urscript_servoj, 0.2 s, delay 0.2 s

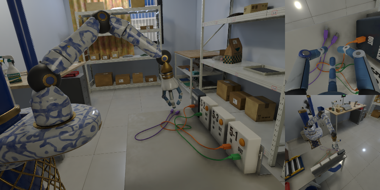R joints -44 49 -33 89 -147 -41 -138, 590 191 870, 18 0 -98, 72 -68 13, 30, tips 0 -23 147, 20 12 146, -20 11 147. Torso joints 538. Base. Camera 409 -656 1224, 2 95 -32, 100 -5 -8
servoj([-0.7663, 0.8577, -0.5840, 1.5619, -2.5694, -0.7110, -2.4145])
rq_move(201)
set_thumb([0.000, -0.023, 0.147])
set_index([0.020, 0.012, 0.146])
set_middle([-0.020, 0.011, 0.147])
set_torso([0.538])
set_base([0.000, 0.000, 0.0000])

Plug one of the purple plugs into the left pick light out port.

servoj([-0.7540, 0.8945, -0.5772, 1.5089, -2.5673, -0.7256, -2.4072])
rq_move(200)
set_middle([-0.020, 0.012, 0.146])
set_base([0.000, 0.000, -0.0001])
